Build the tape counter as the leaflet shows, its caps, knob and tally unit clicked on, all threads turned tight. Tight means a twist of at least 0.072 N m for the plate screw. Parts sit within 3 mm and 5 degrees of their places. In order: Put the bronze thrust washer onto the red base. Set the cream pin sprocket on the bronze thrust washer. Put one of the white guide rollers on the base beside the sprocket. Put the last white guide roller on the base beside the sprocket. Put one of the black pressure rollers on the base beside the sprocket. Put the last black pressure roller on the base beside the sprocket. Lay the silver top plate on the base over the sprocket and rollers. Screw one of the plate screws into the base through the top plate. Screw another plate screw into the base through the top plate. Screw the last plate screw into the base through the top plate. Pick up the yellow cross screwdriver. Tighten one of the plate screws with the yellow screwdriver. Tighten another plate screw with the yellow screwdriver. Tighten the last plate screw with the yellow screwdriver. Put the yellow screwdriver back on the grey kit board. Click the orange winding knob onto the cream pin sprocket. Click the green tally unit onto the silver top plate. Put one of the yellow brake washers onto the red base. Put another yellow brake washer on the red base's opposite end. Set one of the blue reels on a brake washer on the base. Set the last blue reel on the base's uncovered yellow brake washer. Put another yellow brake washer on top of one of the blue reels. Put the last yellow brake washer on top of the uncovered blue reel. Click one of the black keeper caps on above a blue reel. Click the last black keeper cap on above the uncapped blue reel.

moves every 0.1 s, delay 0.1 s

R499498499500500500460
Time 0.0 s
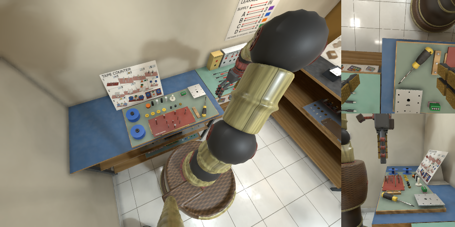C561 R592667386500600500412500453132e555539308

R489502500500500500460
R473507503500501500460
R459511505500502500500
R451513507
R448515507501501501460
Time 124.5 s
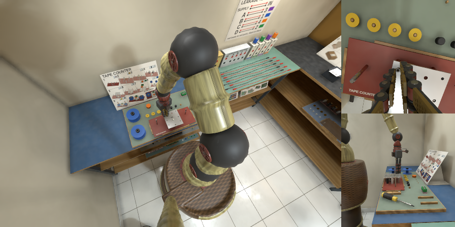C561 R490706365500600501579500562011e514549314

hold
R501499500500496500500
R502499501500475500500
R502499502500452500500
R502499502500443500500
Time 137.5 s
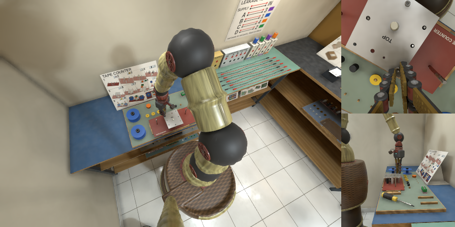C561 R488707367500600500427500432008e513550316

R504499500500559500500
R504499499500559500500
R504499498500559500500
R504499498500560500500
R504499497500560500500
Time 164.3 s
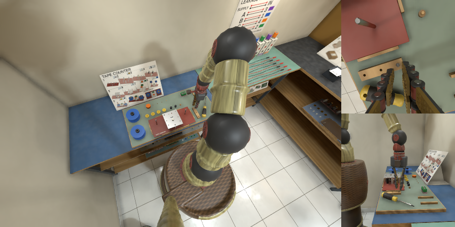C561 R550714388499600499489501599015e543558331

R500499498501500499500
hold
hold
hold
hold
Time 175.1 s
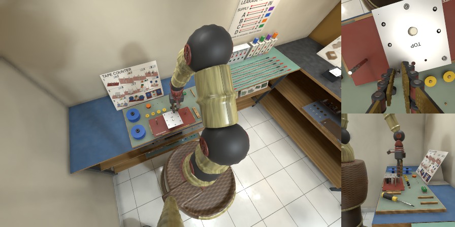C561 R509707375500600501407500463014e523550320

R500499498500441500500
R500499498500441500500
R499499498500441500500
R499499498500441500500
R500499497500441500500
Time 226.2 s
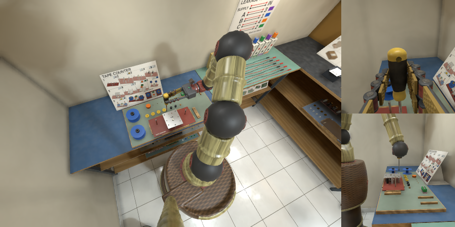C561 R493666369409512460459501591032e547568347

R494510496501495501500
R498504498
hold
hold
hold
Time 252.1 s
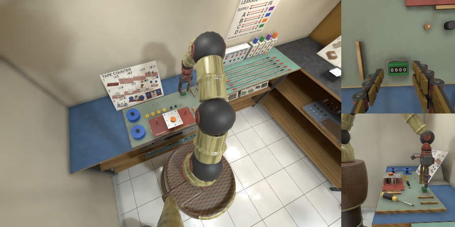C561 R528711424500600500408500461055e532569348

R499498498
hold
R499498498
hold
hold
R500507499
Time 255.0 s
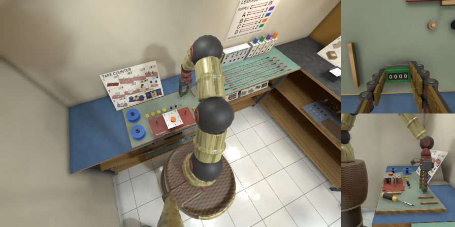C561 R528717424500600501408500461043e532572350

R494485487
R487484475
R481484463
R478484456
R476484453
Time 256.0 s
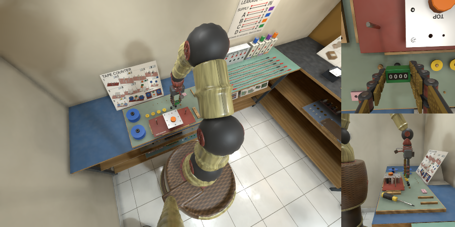C561 R509703386501600502407501462043e523550322

R479492458
R484500468
R490507479
R496507490
R500501498499500501500
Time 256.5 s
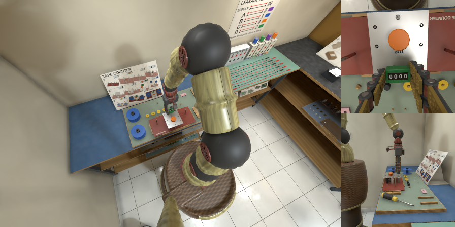C561 R500703369501600501407501462043e519547315

hold
hold
hold
hold
R501499500
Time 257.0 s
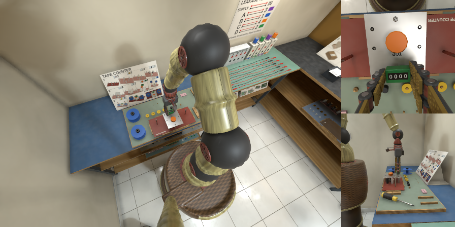C561 R500703369500600500407500462043e520547315

hold
hold
hold
R501501499
R501503499
R501504499
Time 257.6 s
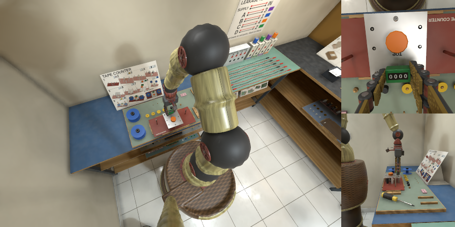C561 R500704369500600500407500462043e519547316

R501504499
R501505499
R501506500
R501508500
R501511499
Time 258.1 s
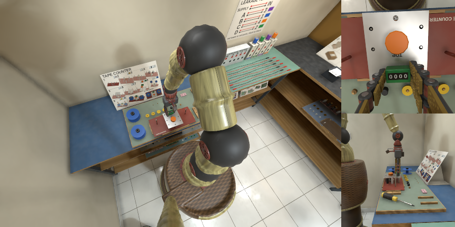C561 R500706370500600500407500462043e519549318

hold
hold
R501507499
R501503499
R501499499
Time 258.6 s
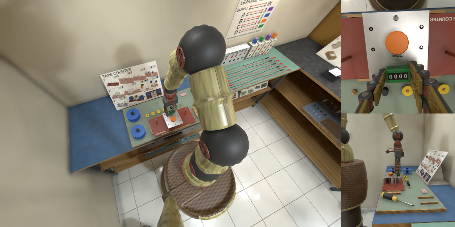C561 R500706370500600500407500462043e519549318

R501496499
R501495499
hold
hold
R501495500500501500512
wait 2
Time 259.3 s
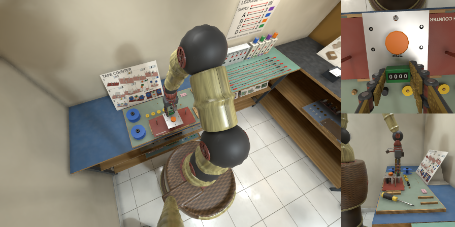C561 R500706369500600500407500462043e519548316

hold
R501498498499500500500
hold
R501497500
R501490500
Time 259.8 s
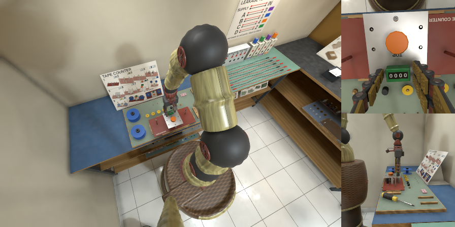C561 R500705369500600499407500462055e519548316

R500485500500502500484
R498484501500506500500
R496486504500514500500
R493490509500522500500
R491494512500527500500
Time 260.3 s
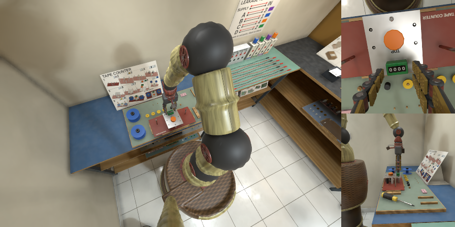C561 R498698371500600500403500477048e520545313

R491497512500529500500
R491498511500529500500
R492498511500529500500
R492499511501529500500
R491502511501529500500
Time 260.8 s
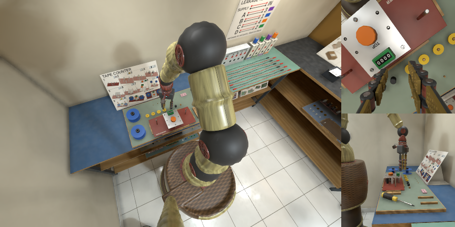C561 R493697378500600500405500532039e517547317

R491507511501529500500
R491512512501529500500
R492521510500526501500
R494531508500520501500
R498533504501512500500
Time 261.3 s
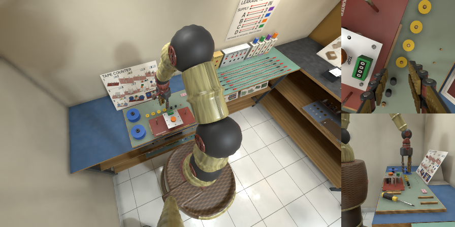C561 R488705384500600500433500575039e512555326

R500527500501505500500
R501515499
R501505498
hold
hold
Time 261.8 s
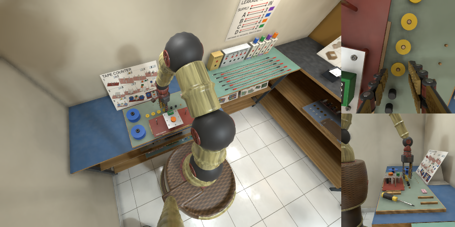C561 R488716384500600500439500579039e510560330

hold
R501505500
R501510500
R502510499
R501506500
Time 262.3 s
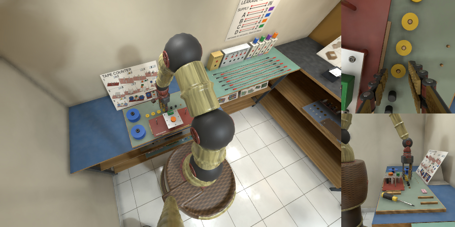C561 R488719384500600500439500579039e509562332

hold
hold
R501499499500500500484
hold
hold
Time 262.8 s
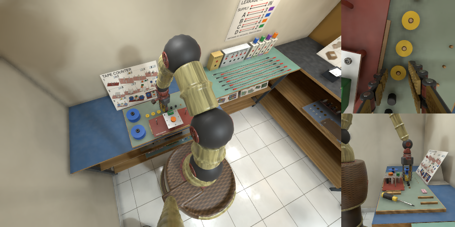C561 R488720385500600500439500579039e509563333

hold
hold
hold
hold
hold
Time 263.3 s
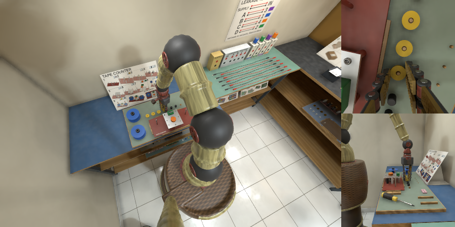C561 R488721384500600500439500579028e509563333

R501498499500500501492
hold
hold
hold
hold
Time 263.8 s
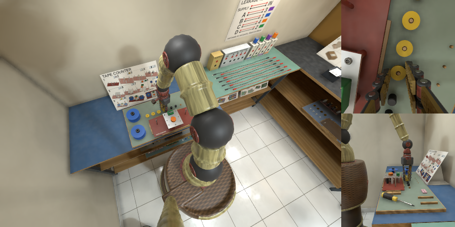C561 R488720384500600500439500579028e510563333

hold
R500499500501500500504
hold
R501498499500500500500
hold
hold
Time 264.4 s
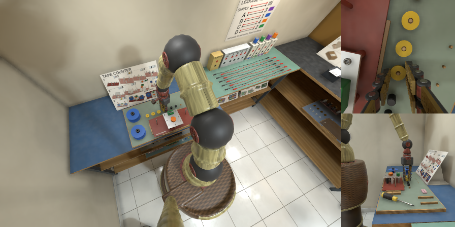C561 R488720384500600501439499579028e510563333

R501495499
R501491499
R501484500500499500500
R503477499500497500500
R512468497500490500500
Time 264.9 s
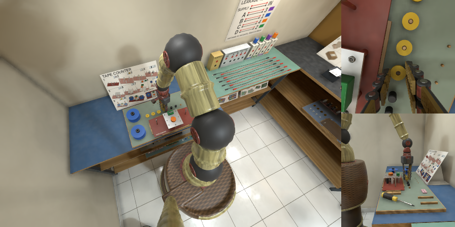C561 R488716384500600501438499579028e511559329

R522462494500482500500
R530466492499474500500
R535475491499469499500
R537484492499468499500
R538489492500467499500
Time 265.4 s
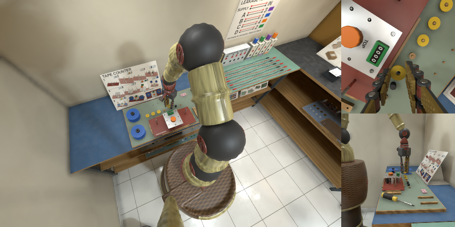C561 R502700381499600501411499545028e522548319

R538491491500467499500
R537492491500467499500
R537493491500467499500
R536496491500468499500
R530503492500474499500
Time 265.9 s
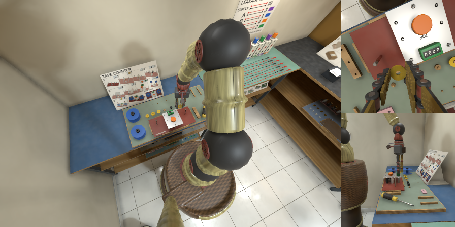C561 R521696377499600501401499485028e531544313

R522508494500481499500
R512507496500489499500
hold
hold
hold
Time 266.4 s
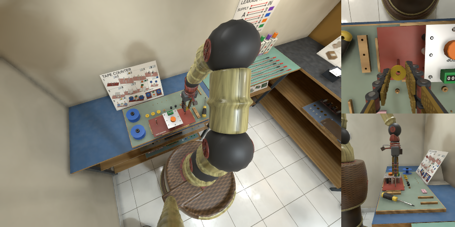C561 R529699375499600501408500461028e533545314

hold
hold
R500501499
R500504499500500499500
R500506499
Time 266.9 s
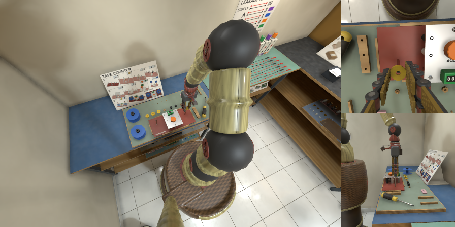C561 R529700375500600501408500461028e533545315

R500508499
R501513499
R501519499
R500521499
R500522499
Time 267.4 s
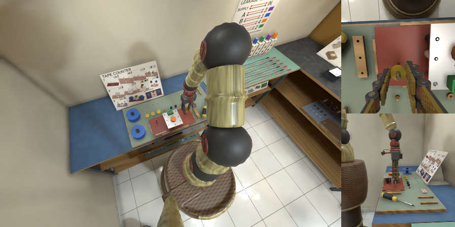C561 R529709375500600500408500462028e533550322

R500521499
R500520499
R500516499
R501511498
R501505498
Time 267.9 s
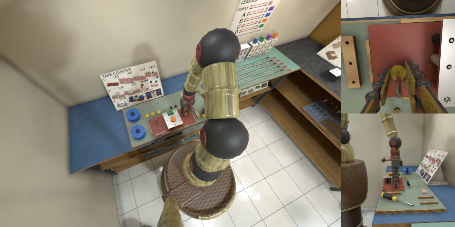C561 R529719375500600500408501462028e532557328

hold
R500499499
hold
R500499499500500500511
hold
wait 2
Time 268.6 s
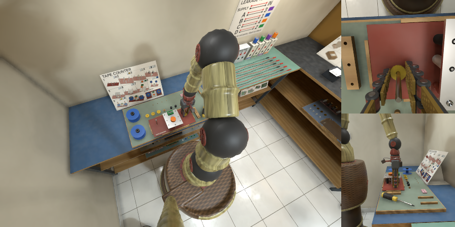C561 R529720375500600501408501462028e532557329

hold
hold
R500498498
R500495498
R500492499
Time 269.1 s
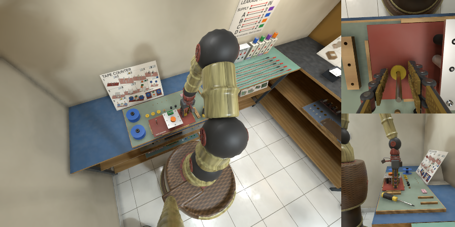C561 R529719375500600500408501462039e532556328

R500486500
R500478500
R499465500500499500500
R496456499500497500500
R487455500500489500500
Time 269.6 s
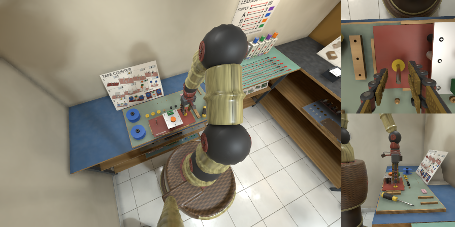C561 R529705375500600501408501460039e532548318

R476460502500480500500
R468473503499473500500
R464487504499470500500
R462497504499468500500
R463502503500468500500
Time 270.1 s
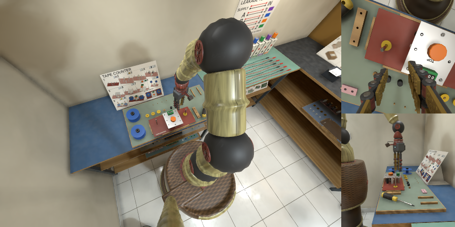C561 R512693377501600501438501421039e526543312

R463503503500468501500
R463504502500468501500
R464504503500468501500
R464505503500469501500
R464509504500469501500
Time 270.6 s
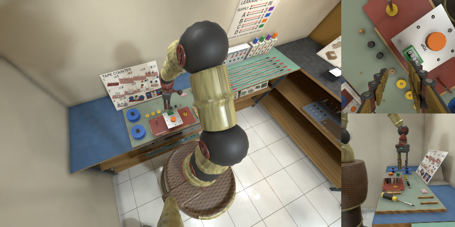C561 R492696379501600501494501400039e517547316

R465517503500469501500
R469528502500473501500
R476537502500479501500
R487536501500487501500
R496528500
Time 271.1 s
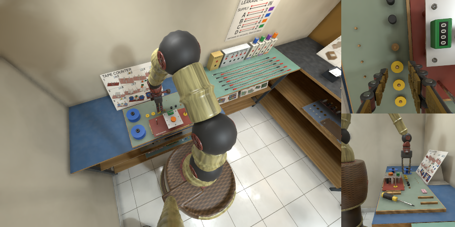C561 R477712380501600500537500407039e506558326

R501514499501499502500
hold
hold
R501499499500500500500
hold
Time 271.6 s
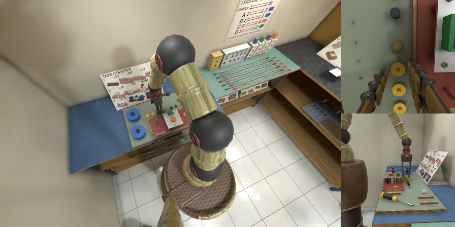C561 R477716380500600501538501408039e504560328

R500500500
R501504500
R501509499
R501509499
R501506500
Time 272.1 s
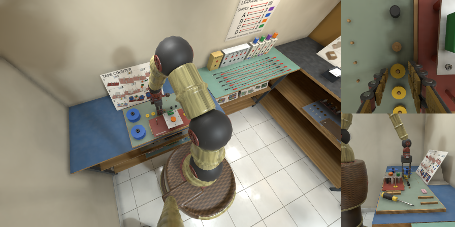C561 R477719380500600500538500408039e503562330

R501502500
hold
R501499499500500500484
hold
hold
hold
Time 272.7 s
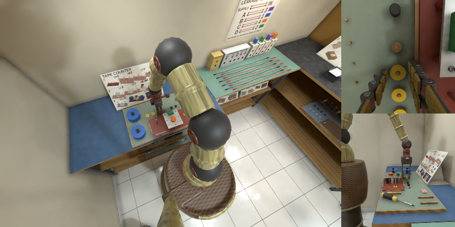C561 R477721380500600500538500408039e503563330

hold
hold
hold
hold
R501498499500500500492
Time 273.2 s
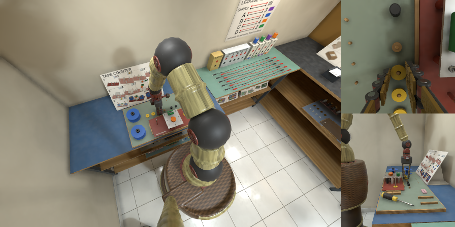C561 R477721380500600500538500408028e503563330

hold
hold
R502498500500500501504
hold
R501499500500500500500
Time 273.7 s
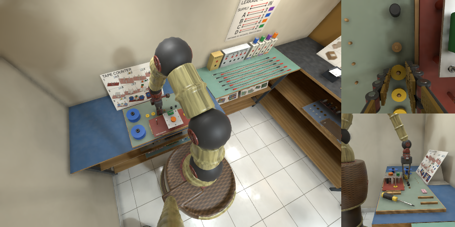C561 R477720380500600500538501408027e504563330

R501499499
hold
hold
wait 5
R502495499
R502491499
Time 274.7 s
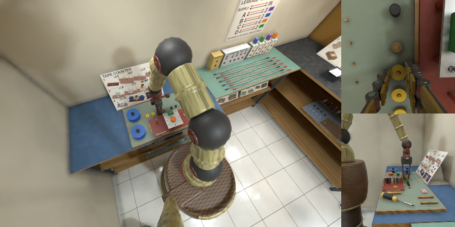C561 R477720380500600500538500408028e504562330

R502485499500501500500
R501480497500504500500
R500472492500513500500
R500468486500523500500
R500471482500529500500
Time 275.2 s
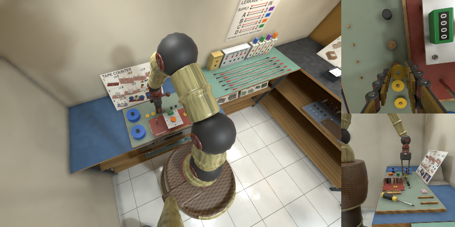C561 R477708376500600501520501402028e507554322

R500477480499531500500
R499482481499531500500
R499484481499531500500
R500486480499532500500
R500487481499532500500
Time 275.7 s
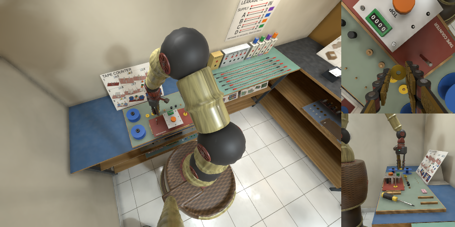C561 R476699366500600501461501408028e510547311

R500489481499531500500
R500490480500531500500
R500493480500532501500
R500497481500531501500
R501504485499525500500
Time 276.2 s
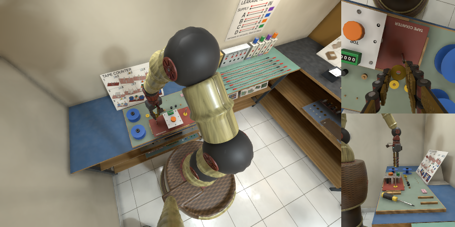C561 R475695356500600501416500446028e512543304

R501511488499519500500
R501509494
R501502498500503500500
hold
hold
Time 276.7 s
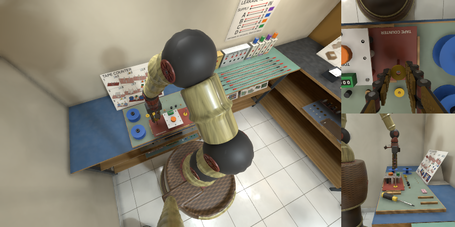C561 R475699353500600500408500462028e511544304

R502501499
R502504500
R501506500
R501508500
R502514499
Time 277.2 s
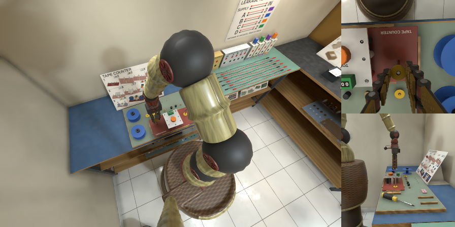C561 R475702353500600500408500462028e509546306

R502519499
R502521499
R502522499
R502521499
R502521499
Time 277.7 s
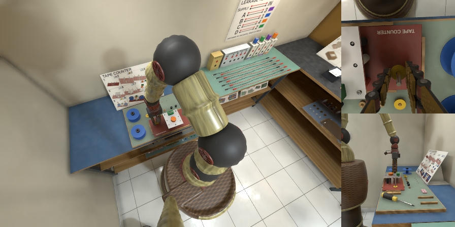C561 R475714353500600500408500462028e504552313

R502517499
R502512499
R502506499
hold
hold
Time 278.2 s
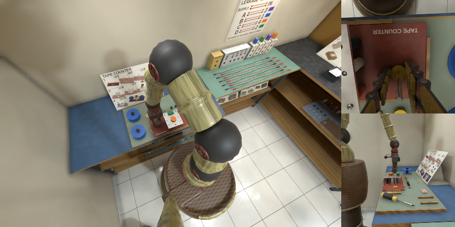C561 R475720353500600500408500462027e502556316

R502498499500500500511
hold
hold
hold
hold
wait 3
